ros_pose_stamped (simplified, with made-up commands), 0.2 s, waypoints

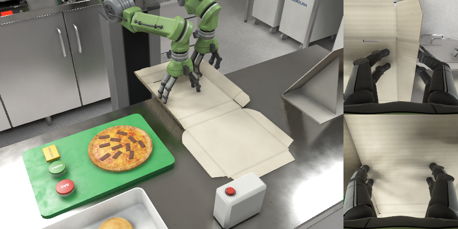R 471 -72 15, 1 1 -100, 1 100 1, 126, tips 18 -76 146, 18 71 148, -18 71 147, -18 -76 146. L 393 95 21, 0 1 -100, 3 100 1, 52, tips 19 36 147, 18 -32 146, -18 -32 147, -18 34 147. Base. Camera 1381 -633 780, -67 39 -63, 50 87 0
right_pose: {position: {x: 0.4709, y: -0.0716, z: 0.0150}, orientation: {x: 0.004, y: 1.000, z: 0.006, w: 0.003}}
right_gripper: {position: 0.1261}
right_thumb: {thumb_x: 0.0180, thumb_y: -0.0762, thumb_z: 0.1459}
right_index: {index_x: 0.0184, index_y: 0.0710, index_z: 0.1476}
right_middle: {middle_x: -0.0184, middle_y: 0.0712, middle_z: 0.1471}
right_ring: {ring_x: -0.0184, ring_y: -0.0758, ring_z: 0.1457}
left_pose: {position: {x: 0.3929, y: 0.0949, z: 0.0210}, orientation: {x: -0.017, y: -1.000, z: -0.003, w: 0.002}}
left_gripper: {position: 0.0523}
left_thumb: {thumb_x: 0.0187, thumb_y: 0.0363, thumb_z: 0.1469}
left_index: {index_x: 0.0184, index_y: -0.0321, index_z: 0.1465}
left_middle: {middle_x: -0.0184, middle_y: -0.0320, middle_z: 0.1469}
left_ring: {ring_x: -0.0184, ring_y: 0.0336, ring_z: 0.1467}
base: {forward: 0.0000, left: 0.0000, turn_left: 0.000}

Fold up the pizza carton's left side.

right_pose: {position: {x: 0.4690, y: -0.0717, z: 0.0088}, orientation: {x: 0.008, y: 1.000, z: 0.001, w: 0.001}}
right_gripper: {position: 0.1162}
right_thumb: {thumb_x: 0.0188, thumb_y: -0.0710, thumb_z: 0.1477}
right_index: {index_x: 0.0184, index_y: 0.0720, index_z: 0.1476}
right_middle: {middle_x: -0.0184, middle_y: 0.0721, middle_z: 0.1469}
right_ring: {ring_x: -0.0184, ring_y: -0.0719, ring_z: 0.1474}
left_pose: {position: {x: 0.3947, y: 0.0800, z: 0.0331}, orientation: {x: -0.017, y: -1.000, z: -0.026, w: 0.000}}
left_gripper: {position: 0.0360}
left_thumb: {thumb_x: 0.0186, thumb_y: 0.0251, thumb_z: 0.1449}
left_index: {index_x: 0.0184, index_y: -0.0319, index_z: 0.1470}
left_middle: {middle_x: -0.0184, middle_y: -0.0320, middle_z: 0.1470}
left_ring: {ring_x: -0.0184, ring_y: 0.0307, ring_z: 0.1457}
base: {forward: -0.0001, left: 0.0000, turn_left: 0.000}
